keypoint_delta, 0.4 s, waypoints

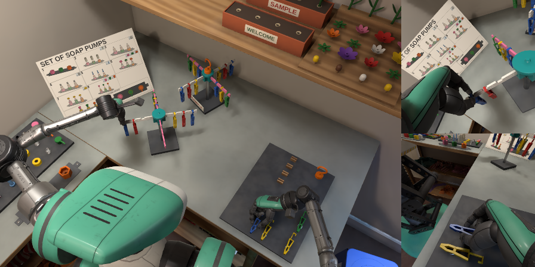R 194 1158 428, -29 87 -41, -81 0 58, 5, tips 15 31 124, 16 59 126, 7 44 74, -10 41 66, -21 39 59. L -298 994 766, 5 100 -2, 25 -4 -97, 0, tips 15 -36 124, 16 -57 126, 6 -45 62, -10 -42 56, -22 -42 51. Base. Camera 1181, 0 82 58, 100 0 0

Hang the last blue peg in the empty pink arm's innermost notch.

R500500500496500503504500497t500506499i501495499m500500495r500500495l501500497 L500501498500501505502501496t501488496i502513495m500500500r499501501l501501500 B500500500
